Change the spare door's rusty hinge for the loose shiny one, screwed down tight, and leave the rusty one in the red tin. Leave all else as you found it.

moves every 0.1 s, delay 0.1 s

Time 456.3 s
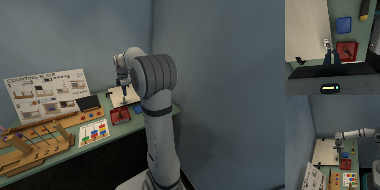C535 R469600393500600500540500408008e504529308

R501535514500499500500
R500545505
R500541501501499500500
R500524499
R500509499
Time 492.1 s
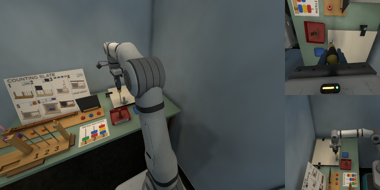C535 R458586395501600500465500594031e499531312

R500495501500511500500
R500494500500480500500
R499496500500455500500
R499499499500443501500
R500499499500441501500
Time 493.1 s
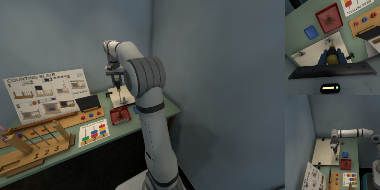C535 R458584395500600501401500483031e500531311

R500499499500441501500
R501500500500442500500
R501500500500442500500
R501499500500441500500
R502499499500441501500
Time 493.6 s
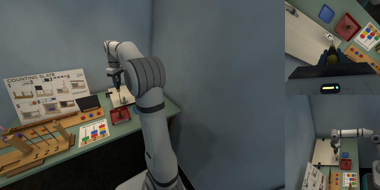C535 R458584395499600500477500403031e500531311

R501500500500441501500
R501500500500441500500
R501500501500441500500
R501499500500441500500
R500499501500442501500
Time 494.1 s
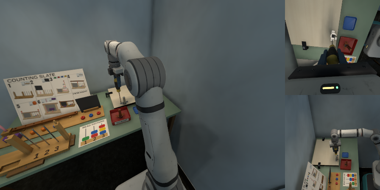C535 R459584395500600499567499426031e500531312

R500500500500442501500
R500501501500441501500
R500502501500445501500
R500505500500465500500
R500508500500486500500
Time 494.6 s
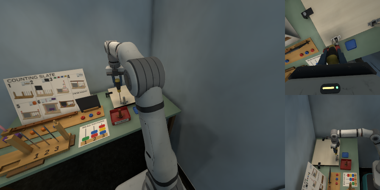C535 R459585395500600499598500518031e500531312

hold
R500504500
hold
hold
R500504500500524500500
R500504500500548500500
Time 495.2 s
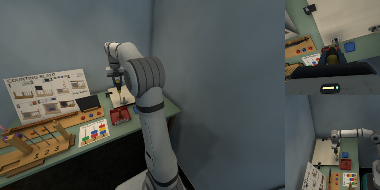C535 R459586395500600500598500521031e500531312

R500504500500559500500
R499504500500560500500
R499504500500560500500
R499504500500560500500
R499504500500560500500
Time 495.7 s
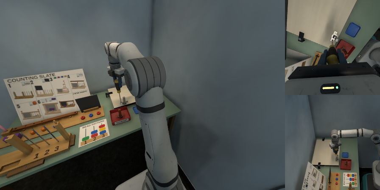C535 R459586395500600500567500426031e500531312

R498504500500560500500
R498504500500560500500
R498504501500560500500
R499504501500560500500
R499504501500560500500
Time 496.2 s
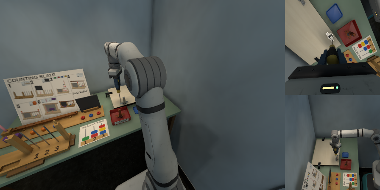C535 R459586395500600500477500403031e500531311

R499504501500560500500
R499504501500560500500
R499504501500560500500
R499504501500560500500
R499504502500560500500
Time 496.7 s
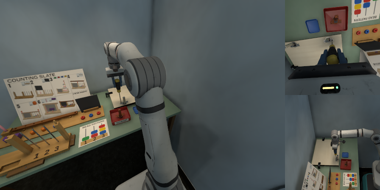C535 R458586395500600501401500484031e500531311

R499504502500560500500
R500504501500560500500
R500504501500560500500
R500504501500560500500
R500503501500556499500
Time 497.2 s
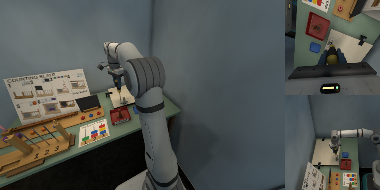C535 R458586395500600501431500572031e500531312

R500499501500536500500
R500495501500511500500
R500494500500480500500
R499496499501455500500
R499498499500444501500
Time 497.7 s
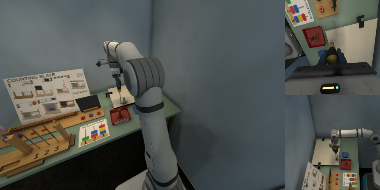C535 R458584395501600500456500590031e500531312

R500499499500442501500
R500500500500441500500
R500500499500441500500
R500499499500441500500
R501499499500441500500
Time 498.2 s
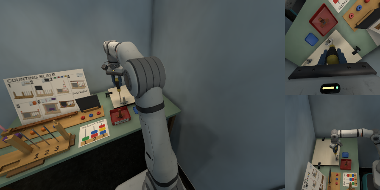C535 R458584395500600501400500505031e500531311

R500499499500441500500
R500500499500442500500
R501500499500442501500
R501499500500441501500
R501499500500441500500
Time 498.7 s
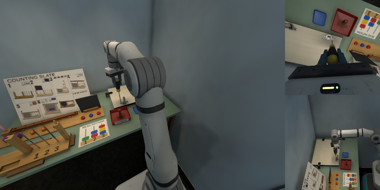C535 R458584395499600500448500415031e500531311

R501500500500441500500
R501500500500441500500
R501499500500441501500
R501499500500441501500
R501500501500442500500
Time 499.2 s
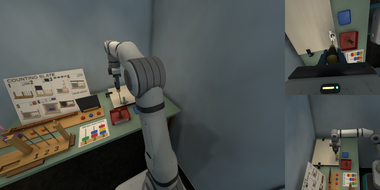C535 R459584395499600499550500414031e500531312

R501500501500442500500
R500500500500441500500
R500500500500441501500
R500502501500445501500
R500506501500465501500
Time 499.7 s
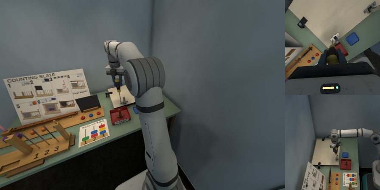C535 R459584395500600499600500502031e500531312

R500508500
R500505499500498500500
R500504500
hold
hold
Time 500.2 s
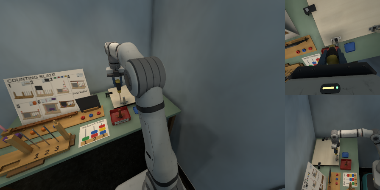C535 R459586395500600500597500523031e500531312

R500504500500524500500
R500504500500548499500
R499504500499559499500
R499504500499559499500
R499504499500559500500
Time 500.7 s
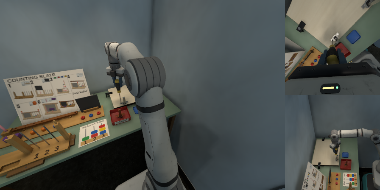C535 R459586395500600499587500450031e500531312

R499504499500560500500
R499504500500560500500
R499504500499560500500
R499504500500560500500
R498504500500560500500
